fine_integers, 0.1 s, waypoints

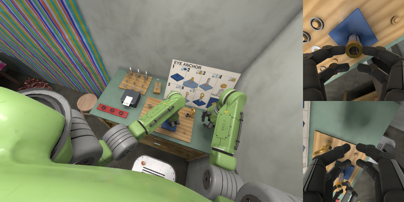R 436 -207 182, 0 0 -100, -93 -38 0, 10, tips 18 -13 147, 18 13 147, -18 13 147, -18 -13 147. L 412 4 99, 0 0 -100, -62 -78 0, 25, tips 18 21 131, 18 -20 130, -18 -15 128, -18 15 128. Base. Camera 97 21 844, 48 16 -86, 32 -95 0
43625,-20724,18154,-26027,17531,-33,959,1842,-1288,14691,1842,1270,14655,-1842,1277,14671,-1842,-1279,14668,41200,387,9911,29642,-10350,24,2550,1842,2119,13060,1842,-2030,13049,-1842,-1478,12847,-1842,1524,12841,0,0,0

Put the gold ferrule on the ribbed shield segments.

43640,-20675,18195,-25955,17673,-100,880,1842,-1298,14691,1842,1277,14704,-1842,1266,14691,-1842,-1271,14689,41161,409,9497,29636,-10355,40,1177,1842,1833,12898,1842,-1432,12805,-1842,-1517,12850,-1842,1513,12848,15,5,1
